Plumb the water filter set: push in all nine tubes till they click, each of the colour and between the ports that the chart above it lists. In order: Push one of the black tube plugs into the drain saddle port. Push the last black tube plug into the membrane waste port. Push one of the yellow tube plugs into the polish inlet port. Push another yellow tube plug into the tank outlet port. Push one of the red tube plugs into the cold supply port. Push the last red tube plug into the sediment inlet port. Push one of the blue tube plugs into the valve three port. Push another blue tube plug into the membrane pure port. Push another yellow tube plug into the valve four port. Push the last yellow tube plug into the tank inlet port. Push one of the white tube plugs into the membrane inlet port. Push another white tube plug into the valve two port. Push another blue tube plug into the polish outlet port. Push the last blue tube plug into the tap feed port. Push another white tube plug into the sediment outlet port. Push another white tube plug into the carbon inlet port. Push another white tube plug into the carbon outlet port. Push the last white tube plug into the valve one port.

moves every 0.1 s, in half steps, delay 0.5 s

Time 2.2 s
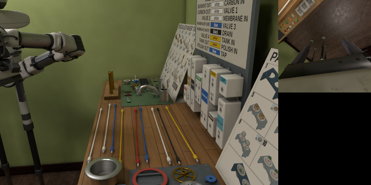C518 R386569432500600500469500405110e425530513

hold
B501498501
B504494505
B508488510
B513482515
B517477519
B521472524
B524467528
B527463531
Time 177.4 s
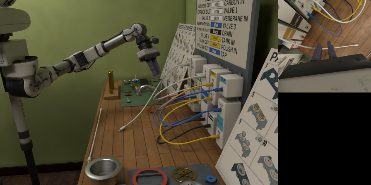C518 R518570523532589469431500428020e419555561

R446540463504564502500e503504499
R446542463504564502500e500496500
R446542463504564500500e494482504
R444550462503564499500e500492500
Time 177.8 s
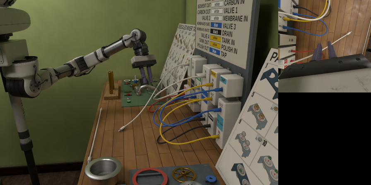C518 R507578516514591460406500466020e418561562

R444552462503562499500
R443560460500562500500e502496501
R443566460500562500500
R453568468500552500500
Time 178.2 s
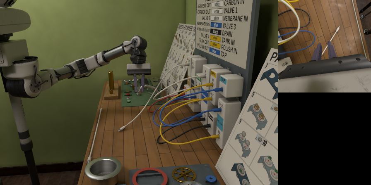C518 R495587508495592460401499511020e418563562

R463568474499540502500e506536496
R480550485500522500500
R491528494500508500500
R498510499
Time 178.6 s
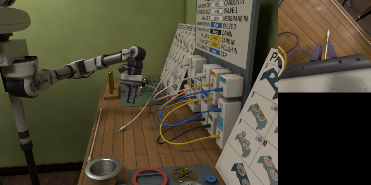C518 R484598500479592468415500553020e418563562

hold
hold
R500500500
hold
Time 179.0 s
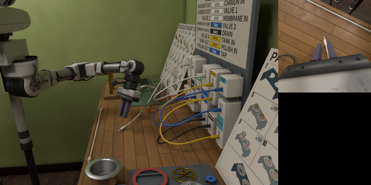C518 R476611495471592475435500576020e419568561

hold
R500514500503498499500
R499530497504496495500
R500546496508494490500
R500552496511494489500
R499544497507496492500e492508503
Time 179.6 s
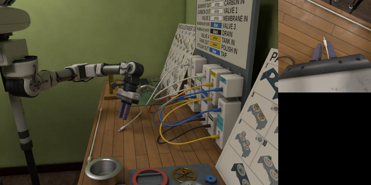C518 R476612495470592475435500576020e419569561

R498530499
R499514502501500498500
hold
R500502500
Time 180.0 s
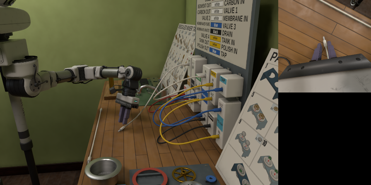C518 R475619494475594478432499574020e418571561

R500500500500500500480
hold
hold
R500500500
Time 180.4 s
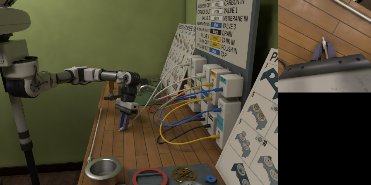C518 R475624494478595480432499573020e417573562

hold
hold
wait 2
R501480503500496500500
R501458507500490500500
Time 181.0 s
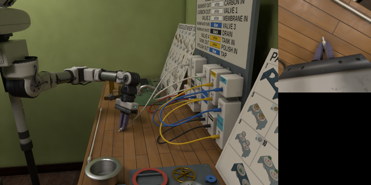C518 R475624494478595480432500573011e417573562

R498448525500474500500
R497452544500460500500
R500462563497448503500e436484526
R506472571494442504500e435490521
R522478567492438503500e448492516
R541480558493438501500
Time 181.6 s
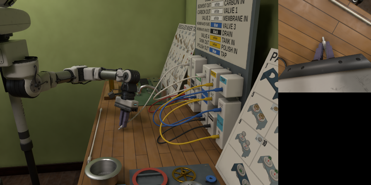C518 R475620495479595479429499571011e416571562

R555486544493438501500
R564488533494438500500
R566496523494438500500e510498497
R568498519494438498500e510494497
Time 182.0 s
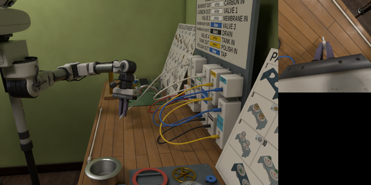C518 R476612506486595471410499543011e405568566

R569498515494438498500e510496497
R568498513495438496500e510498497
R569500511493438495500e510500497
R569500511493438495500e512498496
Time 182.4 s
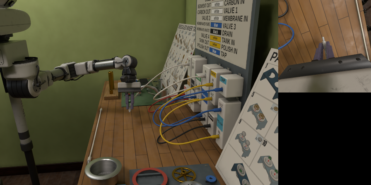C518 R486609516499593463400499500011e402568567

R570500509495438496500e522494494
R572500510496438494500e522490494
R572502508497438492500e527488492
R575500507497438492500e535486488
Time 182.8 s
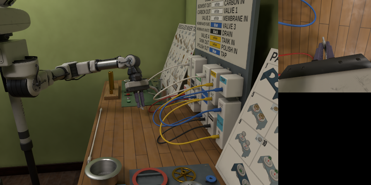C518 R500609519517591463410499457011e404567567

R579502506499438493500
R583502508499438493500
R588502507500438496500e572478467
R592500507501442498500e583478456
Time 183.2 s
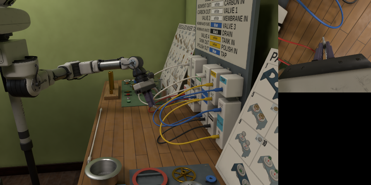C518 R514609521534589471437499423011e408566565

R588500506503460499500e580486452
R576502505501480498500e565496457
R550500505501492498500
R525500502
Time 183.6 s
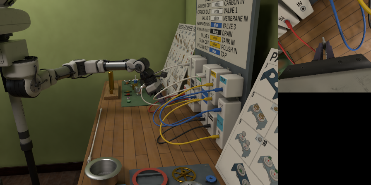C518 R531609522548587487476499403011e418564562

R508498501
hold
hold
hold
